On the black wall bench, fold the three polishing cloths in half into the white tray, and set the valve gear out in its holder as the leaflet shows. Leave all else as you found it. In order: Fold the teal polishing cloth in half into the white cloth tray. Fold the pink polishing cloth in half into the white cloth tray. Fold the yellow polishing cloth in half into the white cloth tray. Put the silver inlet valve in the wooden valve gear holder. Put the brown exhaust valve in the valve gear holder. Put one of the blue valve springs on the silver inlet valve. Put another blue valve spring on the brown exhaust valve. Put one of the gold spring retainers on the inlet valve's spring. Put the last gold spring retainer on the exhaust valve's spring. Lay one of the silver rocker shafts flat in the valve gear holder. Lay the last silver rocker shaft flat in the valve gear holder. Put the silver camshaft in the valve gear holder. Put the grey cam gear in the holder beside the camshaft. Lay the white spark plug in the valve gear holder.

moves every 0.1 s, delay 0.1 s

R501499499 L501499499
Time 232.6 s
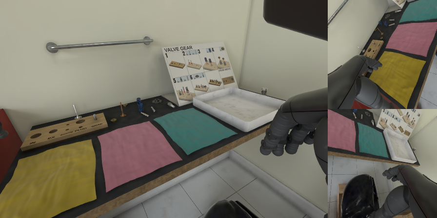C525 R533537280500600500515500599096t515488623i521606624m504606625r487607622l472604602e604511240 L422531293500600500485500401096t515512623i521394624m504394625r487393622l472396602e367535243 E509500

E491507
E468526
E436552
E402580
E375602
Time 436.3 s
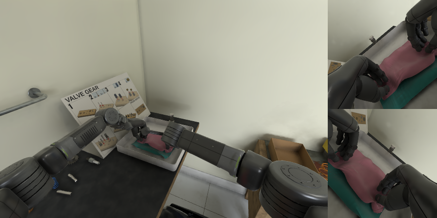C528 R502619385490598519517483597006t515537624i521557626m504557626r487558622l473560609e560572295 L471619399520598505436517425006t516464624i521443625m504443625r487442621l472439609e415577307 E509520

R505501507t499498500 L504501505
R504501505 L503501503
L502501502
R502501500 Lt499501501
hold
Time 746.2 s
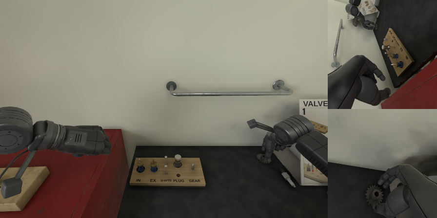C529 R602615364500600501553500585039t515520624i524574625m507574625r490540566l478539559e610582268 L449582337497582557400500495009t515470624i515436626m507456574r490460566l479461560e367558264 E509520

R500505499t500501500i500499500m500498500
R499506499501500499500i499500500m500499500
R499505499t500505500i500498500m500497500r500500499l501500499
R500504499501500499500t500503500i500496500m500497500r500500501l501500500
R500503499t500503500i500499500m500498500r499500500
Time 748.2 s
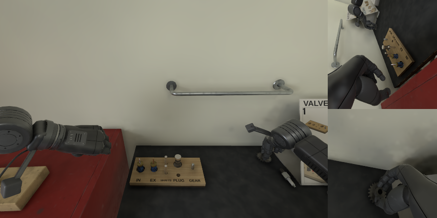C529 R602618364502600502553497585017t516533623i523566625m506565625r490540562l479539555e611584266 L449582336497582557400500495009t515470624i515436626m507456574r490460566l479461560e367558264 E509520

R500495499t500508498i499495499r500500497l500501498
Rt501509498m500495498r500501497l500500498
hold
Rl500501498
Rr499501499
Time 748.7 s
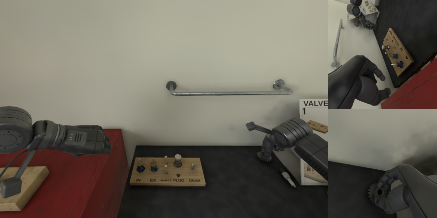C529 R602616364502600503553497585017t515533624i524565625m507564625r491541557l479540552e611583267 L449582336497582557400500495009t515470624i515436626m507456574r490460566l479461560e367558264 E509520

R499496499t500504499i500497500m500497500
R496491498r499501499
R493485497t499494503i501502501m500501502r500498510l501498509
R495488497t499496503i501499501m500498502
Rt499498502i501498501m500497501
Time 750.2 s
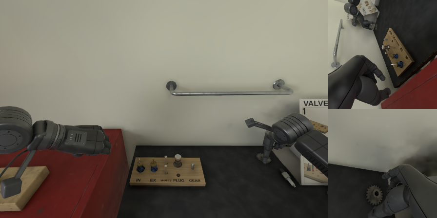C529 R600612363502600503553497585061t515496625i518600626m505542578r490540566l479539560e611582267 L449582336497582557400500495009t515470624i515436626m507456574r490460566l479461560e367558264 E509520

hold
Rt500505501i500499500
Rr500500499
R500500499t500503501i500501500
R501501499t500503500i500501499
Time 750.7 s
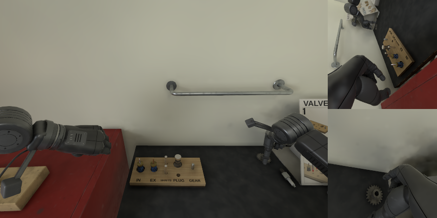C529 R600612363502600503553497585063t515493624i516597626m506544574r490540566l479539560e611582267 L449582336497582557400500495009t515470624i515436626m507456574r490460566l479461560e367558264 E509520

R501502499t500506501i500499500m500500499l500500499
R502502500t500503500i500501499m500499500l500499500
R502502500t500504500i500501499
R502502500499500501500i500498498r500500501
R501502499t500504499i500497498
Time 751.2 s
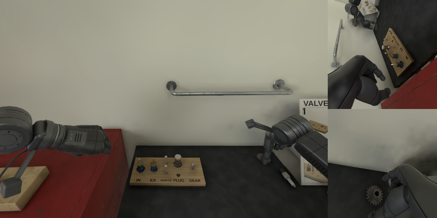C529 R601614364502600502553497585055t515498625i516593627m506543574r490540566l479538560e611583267 L449582336497582557400500495009t515470624i515436626m507456574r490460566l479461560e367558264 E509520

R501501499t500503500i500496498l500501500
R501502499t500504499i500500499m500501500
R502502500t499505495i499496493
R502502500t499505494i499495493
R502502500t500504493i500496492
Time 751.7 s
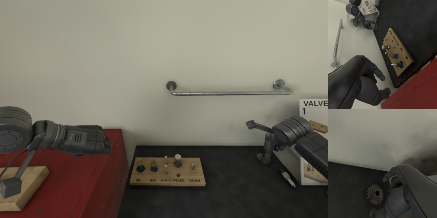C529 R602615364501600502553498585044t515506622i515586622m506544574r490540566l478539560e610583267 L449582336497582557400500495009t515470624i515436626m507456574r490460566l479461560e367558264 E509520

R502502499t500505492i500496493
R502502499t500506491i500496493
R502501499499500500500t500503498i500498500r500500499
R502502499t500501498i500500499
R501502500t501504495i501496495
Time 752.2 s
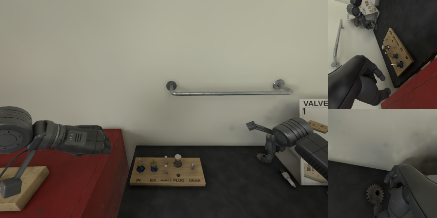C529 R603617364501600501553499585035t515513612i515581614m506544574r490540566l478539560e610583267 L449582336497582557400500495009t515470624i515436626m507456574r490460566l479461560e367558264 E509520

R501502500500500501500i501497493
R501501500t501504496i501497496
R502501499t501504499i501496499
R502502499t500505499i500495500
R502502499t500505500i500495500
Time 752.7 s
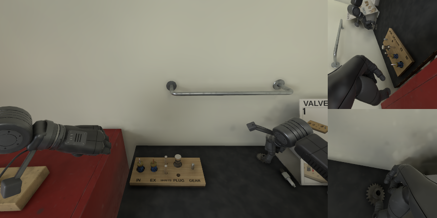C529 R603618364500600500553499585026t516519607i517575607m506544574r490540566l478539560e610584267 L449582336497582557400500495009t515470624i515436626m507456574r490460566l479461560e367558264 E509520

R501501500i500496500
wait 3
Rt500500499i500497499m500500499l501500499
Rt500498500i500499500m500499500l501500500
Rt500501499i500498499m500500499l500500499
Rt501501500i500501500m500500501r500500501l500499500
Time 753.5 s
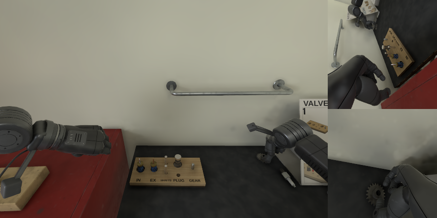C529 R603619364500600501553499585019t516522606i517569607m506543574r490540566l479539559e610584267 L449582336497582557400500495009t515470624i515436626m507456574r490460566l479461560e367558264 E509520

hold
Ri500501501
Ri500501501
R500500499l500501500
R500501499
R500503499499500500500
R500504499
R500505499
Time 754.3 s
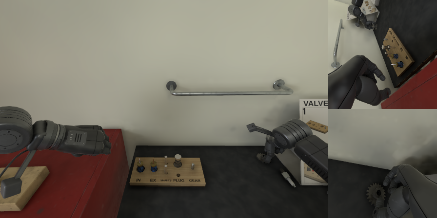C529 R603620364500600500553500585018t517524606i517570608m506544575r490540566l479539559e610584267 L449582336497582557400500495009t515470624i515436626m507456574r490460566l479461560e367558264 E509520

R500506499
R500506499
R500505500
R500504500
hold
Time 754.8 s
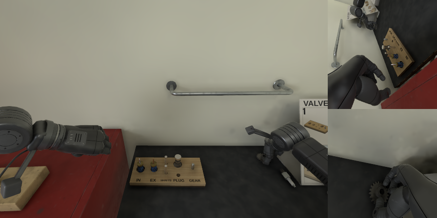C529 R603623364500600500553500585018t517524606i517570608m506544575r490540566l479539559e609586267 L449582336497582557400500495009t515470624i515436626m507456574r490460566l479461560e367558264 E509520

hold
R500499499
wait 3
R500499499
R500500499
hold
R500501499
hold
hold
R500500499
hold
hold
Rt500505500i500495500
hold
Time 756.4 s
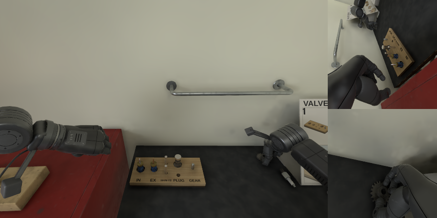C529 R603624365500600500553500585018t517524606i517570607m506544575r490540566l479539559e609586267 L449582336497582557400500495009t515470624i515436626m507456574r490460566l479461560e367558264 E509520

hold
Rt500499500i501496500
Rt500497500i501496501
Ri501495500
Ri500495500
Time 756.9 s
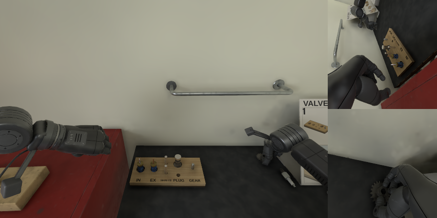C529 R603624365500600500553500585013t517526606i518564607m506544575r490540566l479539559e609586267 L449582336497582557400500495009t515470624i515436626m507456574r490460566l479461560e367558264 E509520

Ri500495500
Rt500501500i500499500m500500499r500500499
Rt500504499i500498499m500500498r500501498l500500499
Rt500506498i501497498m500500497r500500497l501500497
Ri501496498m500500497r500500497
Rt500505498i501494498m500500497r500500497l501501497
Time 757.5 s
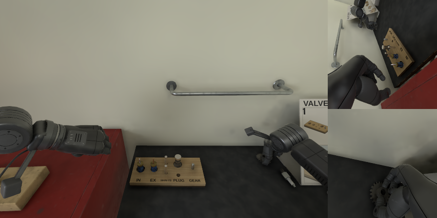C529 R603624364500600500553500585011t517527606i518561607m506544573r490540565l479539558e609586267 L449582336497582557400500495009t515470624i515436626m507456574r490460566l479461560e367558264 E509520

Ri501494498m500500497r500500497
Rm500500497r500500497l500500498
Rt500503498m500500497r500500497l500500498
hold
Rm500500497r500501497l500501498
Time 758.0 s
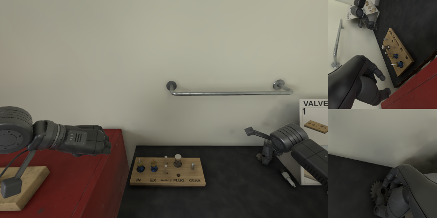C529 R603624365500600500553500585009t518529607i518562608m506544567r490540560l479540554e609586267 L449582337497582557400500495009t515470624i515436626m507456574r490460566l479461560e367558264 E509520

hold
Rm500500497l500501498
hold
R500499499m500501498r500501499
R501498499
R501497499
R501495499r499501499
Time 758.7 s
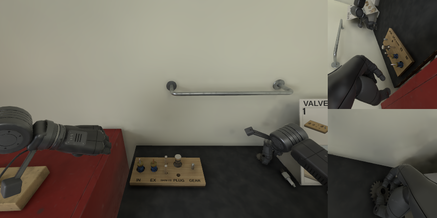C529 R603624364500600500553500585010t518529607i518562608m506545563r490541557l478541551e609586267 L449582336497582557400500495009t515470624i515436626m507456574r490460566l479461560e367558264 E509520

R500493499
R500492499
R500493499
R501495499
hold
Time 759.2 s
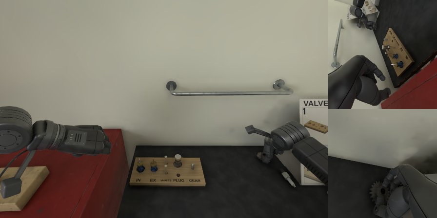C529 R603622364500600500553500585010t518529607i518563608m506545563r490542556l478542551e609585267 L449582336497582557400500495009t515470624i515436626m507456574r490460566l479461560e367558264 E509520

hold
hold
R497493499
R494488498
R489481496
R486479495500499500500
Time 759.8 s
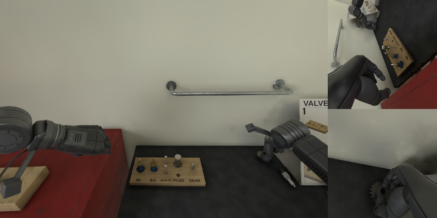C529 R602619364500600500553500585010t518529607i518563608m506545563r490542556l478542551e609585268 L449582336497582557400500495009t515470624i515436626m507456574r490460566l479461560e367558264 E509520

R480482494500496500500
R475490493500493500500
R471495493500492501500
R471496493500492501500
R470496493500491500500
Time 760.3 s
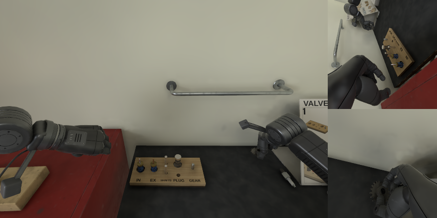C529 R592613362500600500546500589010t518529607i518563608m506545563r490542556l478542551e609584268 L449582336497582557400500495009t515470624i515436626m507456574r490460566l479461560e367558264 E509520

R470496492501491500500
R470496492501491500500e498500502
R471496493500491500500
R471496493500491500500
R471496493500492501500
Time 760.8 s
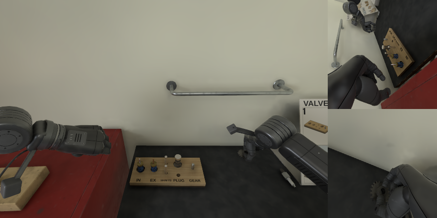C529 R577612359500600501532499595010t518529607i518563608m506545563r490542556l478542551e608585269 L449582336497582557400500495009t515470624i515436626m507456574r490460566l479461560e367558264 E509520

R471496492500492501500
R471495493500491500500
R471496493501491500500
R471496493501491500500
R471496492501491500500
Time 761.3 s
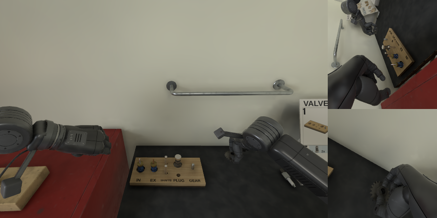C529 R562610356500600501518499598010t518529607i518563608m506545563r490542556l478542551e605586272 L449582336497582557400500495009t515470624i515436626m507456574r490460566l479461560e367558264 E509520

R471495492500491500500
R472495493500492500500
R471496493500492501500e492498508
R471496493501492501500
R471497493501492500500
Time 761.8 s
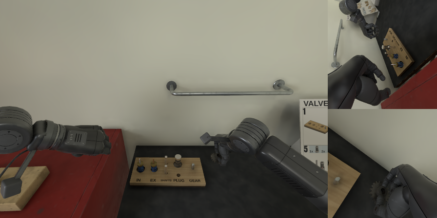C529 R548609353500600502503498600010t518529607i518563608m506545563r490542556l478542551e601586275 L449582336497582557400500495009t515470624i515436626m507456574r490460566l479461560e367558264 E509520

R471499494500494500500t499502499i501493497r500501500
R471502495500497500500
R471504496
R472504497
R477504497
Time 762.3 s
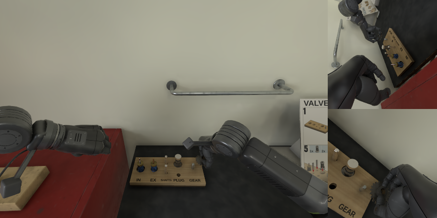C529 R533609350500600502495498600010t517529607i518563608m506545563r490543556l478542551e594587279 L449582336497582557400500495009t515470624i515436626m507456574r490460566l479461560e367558264 E509520

R484503497500499500500
R492501498
hold
hold
hold
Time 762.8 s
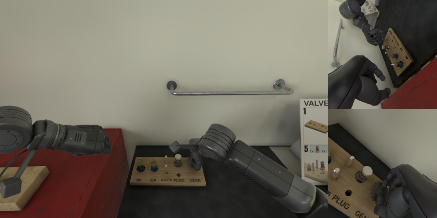C529 R525611350500600502494498600010t517529607i518563608m506545563r490543556l478542551e589588282 L449582336497582557400500495009t515470624i515436626m507456574r490460566l479461560e367558264 E509520

R501499499
R501501499
R501502498
R501502498
R501501499
R501501499
R501502499
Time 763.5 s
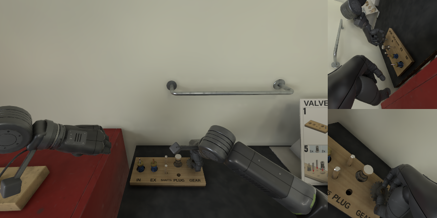C529 R525612350500600502494498600010t517529607i518563608m506545563r490543556l478542551e589589281 L449582336497582557400500495009t515470624i515436626m507456574r490460566l479461560e367558264 E509520

R500502499
R500501499
R500501499
R501501499
R501501499
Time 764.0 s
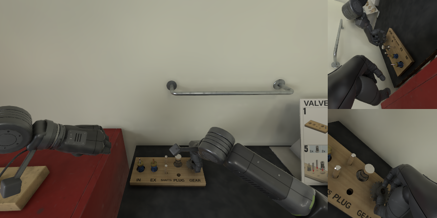C529 R525613350500600502494498600010t517529607i518563608m506545563r490543556l478542551e589590281 L449582336497582557400500495009t515470624i515436626m507456574r490460566l479461560e367558264 E509520

R501501499
R501501499
R501502499
hold
R501502499
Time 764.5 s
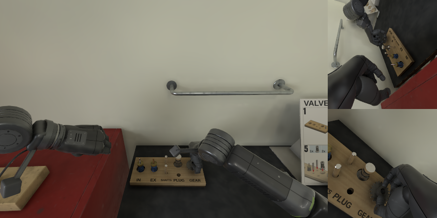C529 R526614350500600502494498600010t517529607i518563608m506545563r490543556l478542551e589590281 L449582336497582557400500495009t515470624i515436626m507456574r490460566l479461560e367558264 E509520

R501501499
R501502499
R500501499
R500502499
R500501499
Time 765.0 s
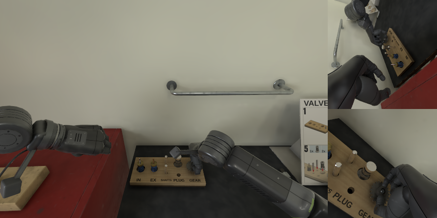C529 R526616350500600502494498600010t517529607i518563608m506545563r490543556l478542551e589591280 L449582336497582557400500495009t515470624i515436626m507456574r490460566l479461560e367558264 E509520

R501501499
R501501499
R501501499
R501501499
hold
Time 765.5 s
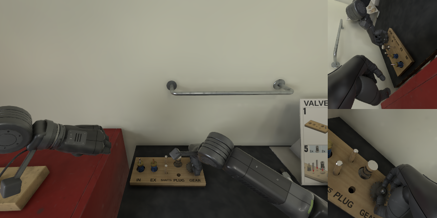C529 R525617350500600502494498600010t517529607i518563608m506545563r490543556l478542551e589592280 L449582336497582557400500495009t515470624i515436626m507456574r490460566l479461560e367558264 E509520

R501500499
hold
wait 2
Rt499501499i500496499
Rt500499500i500499500
Ri500501500
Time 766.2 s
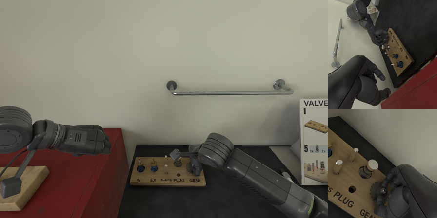C529 R526618350500600502494498600010t517529607i518563608m506545563r490543556l478542551e589592280 L449582336497582557400500495009t515470624i515436626m507456574r490460566l479461560e367558264 E509520

Rt500498500i500502500
Rt500498499i500502499
Rt500497500i500503499
Rt499494500i499507499m500499504r500498503l500499501
Rt499496500m500498507r500497504l501498505
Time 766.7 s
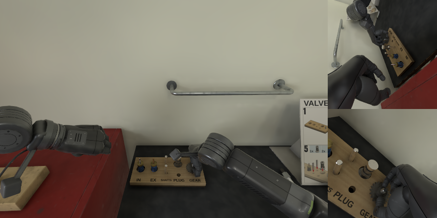C529 R526618350500600502494498600015t517526607i518566608m506545563r490543556l478542551e589592280 L449582336497582557400500495009t515470624i515436626m507456574r490460566l479461560e367558264 E509520

Rm500498507r500498506l500499504
Rm500500506l500499503
Rm500501504l500500502
Rm500501503r500500502
Rr500500502l501500502
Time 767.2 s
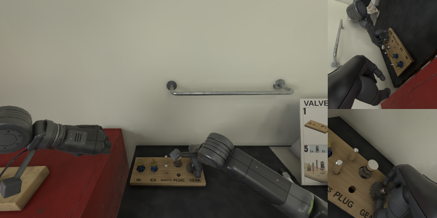C529 R526618350500600502494498600021t516522607i517572608m506543572r490540562l478540556e589592280 L449582336497582557400500495009t515470624i515436626m507456574r490460566l479461560e367558264 E509520

Rm500500501r500500502
Rr500500502l500500502
hold
Rr500500501l500500501
R500498499
R500491499
R501482499
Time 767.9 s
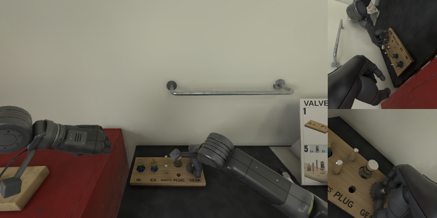C529 R525617350500600502494498600021t516522607i517572608m506544574r490540566l478539559e589592280 L449582336497582557400500495009t515470624i515436626m507456574r490460566l479461560e367558264 E509520

R505474498501498500500e505485504
R511472495502496499500t500499500i500502500
R520477492503492497500
R528485489504489496500t500498500i500502500
R532490489505487495500
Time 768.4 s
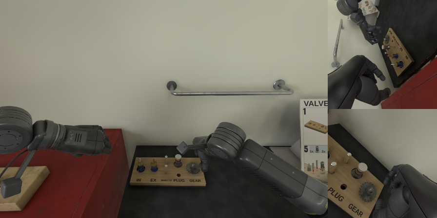C529 R531607348502600505487495599023t516521607i517573608m506544574r490540566l478539559e594587280 L449582336497582557400500495009t515470624i515436626m507456574r490460566l479461560e367558264 E509520

R532492488506486495500t500498500i500502500
R532492488506486495500t500498500
R532492488505486495500i499502500
R532492488505486495500t499498500i499502500
R532492488506486495500t499498500i499502500
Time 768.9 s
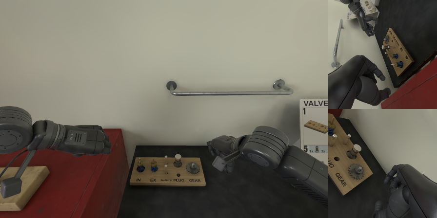C529 R546603343509598516463488592027t516518607i516576608m506544574r490540566l478539559e609585269 L449582336497582557400500495009t515470624i515436626m507456574r490460566l479461560e367558264 E509520

R533493488506486495500t500497500i500502500
R532493488505487495500t500498501i500502501
R526493490504489496500t500498501
R519495492503492497500
R511497496502495498500e508493489
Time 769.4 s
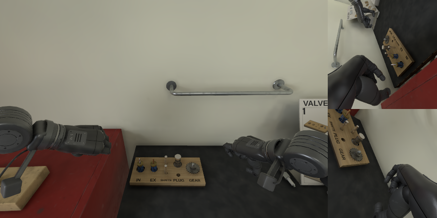C529 R560600339512596527443484581032t516515608i516579609m506544574r490540566l478539559e621581255 L449582337497582557400500495009t515470624i515436626m507456574r490460566l479461560e367558264 E509520

hold
hold
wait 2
Rt500500501i499501502
Rt501496508i499507510
Rt502488514i498516515
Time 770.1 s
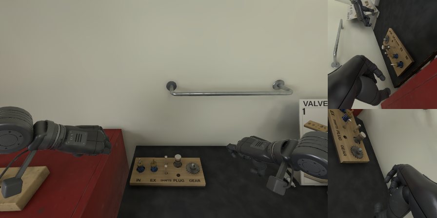C529 R562600338512595528441484579033t516514609i515580610m506544574r490540566l478539559e623579252 L449582337497582557400500495009t515470624i515436626m507456574r490460566l479461560e367558264 E509520

Rt499479514i500520512
Rt499480507i501515505
Ri502509500
Rt499494498
Rt499497499i500502499
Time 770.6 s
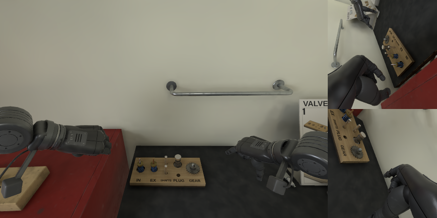C529 R562600338512595528441484579069t516490624i515605624m506544574r490540566l478539559e623579252 L449582337497582557400500495009t515470624i515436626m507456574r490460566l479461560e367558264 E509520

hold
hold
hold
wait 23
R502499498501498500500t500507502i500499501
R506500497501496499500t500511503i500494502m500500499r500500499l501500499
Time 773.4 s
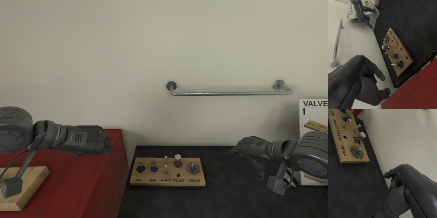C529 R562600338512595528441484579070t515488623i515602625m506544574r490540566l478539559e623579252 L449582337497582557400500495009t515470624i515436626m507456574r490460566l479461560e367558264 E509520

R510501495502494498500t500506501i500498500m500500501r500500501l501500500
R512502495503492497500t500505500i500496500m500500501
R513503494504491496500i500497499r500500501
R513503494504491497500t500503500i500496500
R514503494504490497500t500504500i500495500
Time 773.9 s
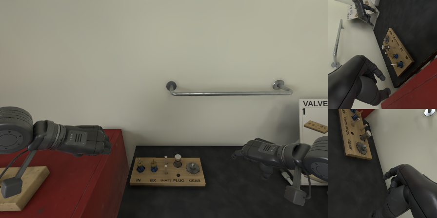C529 R567601336513593534431484570056t515498625i515595625m506544575r490540567l479539559e626579246 L449582337497582557400500495009t515470624i515436626m507456574r490460566l479461560e367558264 E509520

R514503495504490497500t500504500i500494500
R514502495504490496500t500504500
R513502495504491496500t500506500i500495500
R514503494504491496500t500504500i500495500
R513503494504491497500t500505500i500495500
